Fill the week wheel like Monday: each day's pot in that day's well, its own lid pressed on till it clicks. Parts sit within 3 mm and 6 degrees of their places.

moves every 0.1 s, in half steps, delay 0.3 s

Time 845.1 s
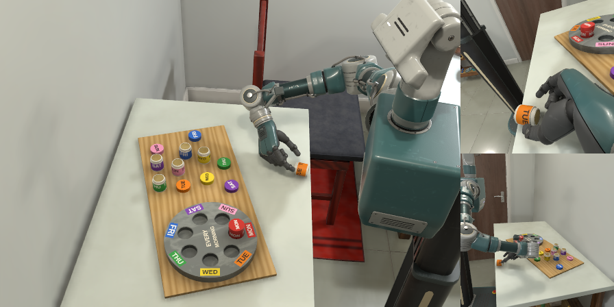C544 R550768525575562474468500405033t515513624i515580625m506543574r490540566l479539560e594713556

R507514495t500513500i500488500
Rt500504500i500495500
R503502497t500504499i501495499m500500499r500500499l500500499
Rt500507498i501492498m500500497r500500497l501500497
hold
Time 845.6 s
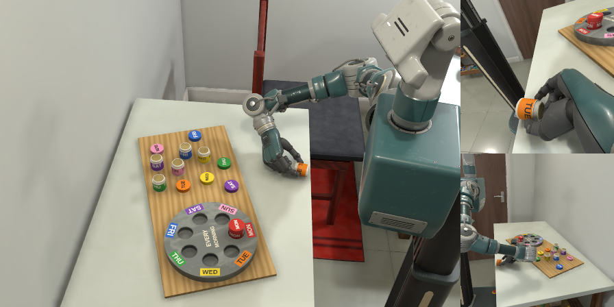C544 R552773524575562475468500405020t515522625i515572626m506543574r490540566l479539560e595714555

Rt500508499i501492499m500500497r500500497l501500497
Rt500508499m500500497r500500497l501500497
R500498498m500500497
R500490498m500500497r500500497l500500498e502504498
R497480497m500500497l500500498
R493470496498496508500m500500497r500501497
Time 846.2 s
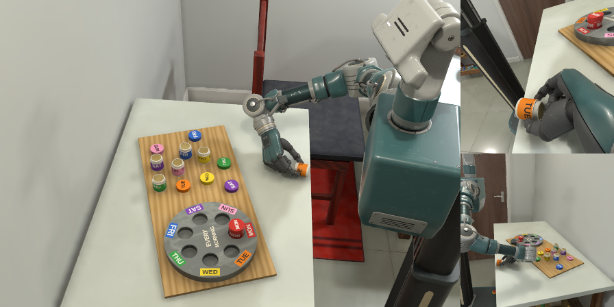C544 R552773524575562475468500405019t516522624i515570625m507543570r490540561l480539555e595714555

R489460495496490516500m500500497l500501498
R485452493493486523500
R480448487490484526500m500501498r499501498
R473448482489482528500
R467448476491482529500t501508499m500501498r500501499l500501499
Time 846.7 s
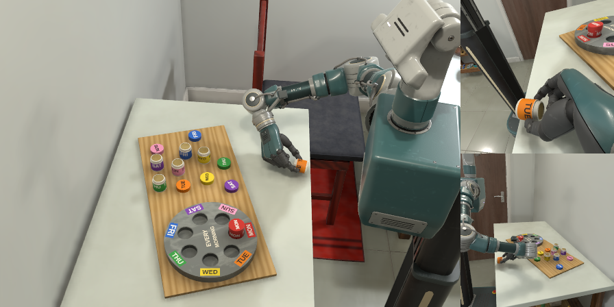C544 R550766523571567477473496404019t515522624i515570626m507543565r490541558l479539552e596711556

R462452471491482529500
R457454465489482528500e469502499
R456460461489482528500r499502499l500501500e463498500
R454464457491482529500
R455470455491482529500
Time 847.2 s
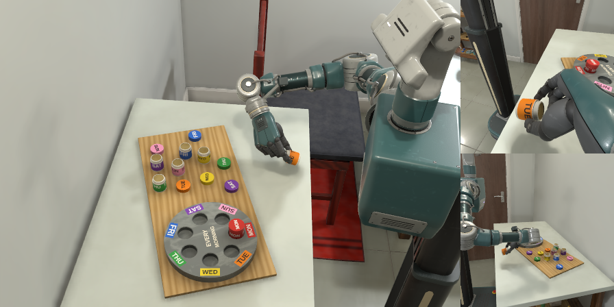C544 R541754518555581481491483402020t515522624i515570626m507545562r490542556l478541551e591711557

R453474452489482528500
R454478450489482530500
R456482449491480531500
R457486447491482529500
R457488445489482528500
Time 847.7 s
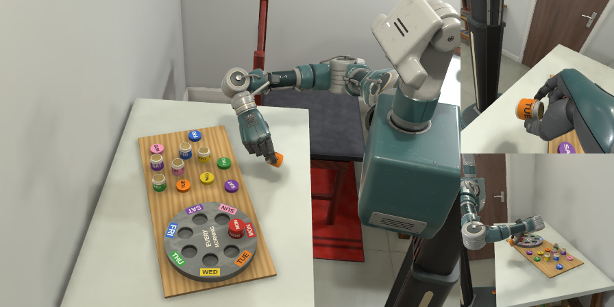C544 R527746507536591481513475404020t515522624i515570626m507545562r489543556l478542551e580714554

R460492444489482530500
R460494442491482531500
R464496441491482529500
R465498439489482530500
R467502437489482530500
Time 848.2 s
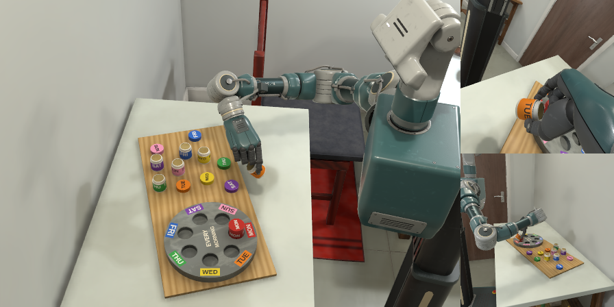C544 R514744494513596477536474410020t515522624i515570626m507545562r489543556l478542551e569719548

R472504436489482528500
R476508435491482529500
R478510433491482531500
R483512432489482530500
R487514431489482530500
